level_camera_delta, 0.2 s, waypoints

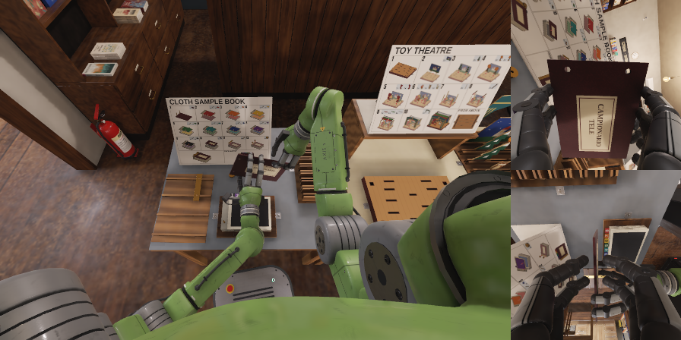R 81 604 390, -34 94 0, 1 0 -100, 19, tips 19 -17 146, 18 18 146, -18 18 146, -18 -18 146. L -20 656 384, -2 5 100, 31 -95 5, 124, tips 18 72 146, 18 -69 148, -18 -69 147, -18 71 146. Base. Head -10 60. Camera 1649, 0 87 50, 100 0 0

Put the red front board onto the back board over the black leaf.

R578509501500500500502t500499501i500501500m500501500r500499500 L490522479466495494485t500480504i500536504m500536504r500460505 B500499501 E500499
